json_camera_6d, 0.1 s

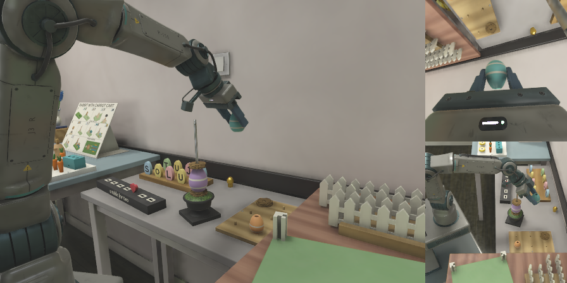R 70 -58 775, 55 65 52, -59 -13 79, 44. Base. Camera 381, -4 -98 -19
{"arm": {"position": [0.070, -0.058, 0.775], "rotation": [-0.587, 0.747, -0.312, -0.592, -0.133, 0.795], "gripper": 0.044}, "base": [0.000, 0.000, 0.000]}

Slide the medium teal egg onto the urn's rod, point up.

{"arm": {"position": [0.029, -0.098, 0.766], "rotation": [-0.563, 0.752, -0.344, -0.640, -0.133, 0.757], "gripper": 0.037}, "base": [0.000, 0.000, 0.000]}
